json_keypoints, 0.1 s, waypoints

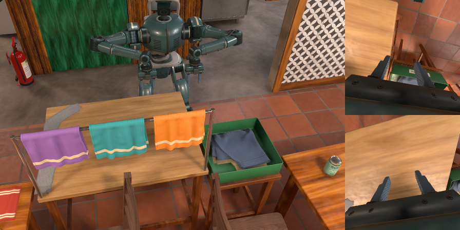R 410 -179 968, 16 0 -99, 0 100 0, 60. L 411 116 969, 14 -2 -99, 1 100 -1, 59. Base. Camera 1974 -392 2242, -70 17 -69, 22 98 1
{"right": {"points": [391.3, -179.4, 1086.6, 410.0, -219.6, 968.1, 410.1, -139.4, 968.0]}, "left": {"points": [393.8, 117.8, 1087.9, 411.2, 155.5, 968.6, 410.2, 76.3, 969.7]}, "base": [0.0, 0.0, 0.000]}

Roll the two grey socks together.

{"right": {"points": [389.4, -179.7, 1086.1, 410.0, -219.7, 967.8, 409.9, -139.4, 967.9]}, "left": {"points": [392.7, 118.0, 1087.6, 411.3, 155.7, 968.5, 410.3, 76.5, 969.5]}, "base": [1.7, -52.9, 0.000]}
